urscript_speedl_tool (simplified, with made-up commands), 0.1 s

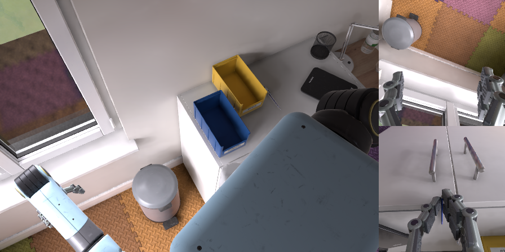R 460 1167 609, -15 93 33, -90 1 -43, 2. L -395 1000 263, 0 100 0, -68 0 -74, 104. Camera 1171, -1 88 48, 100 2 0

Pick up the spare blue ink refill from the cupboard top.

right: speedl(in_tool([-0.025, -0.002, -0.061, 0.00, 0.00, 0.00]), a=5)
right: rq_move(255)
left: speedl(in_tool([0.000, 0.000, 0.000, 0.00, 0.00, 0.00]), a=5)
left: rq_move(0)
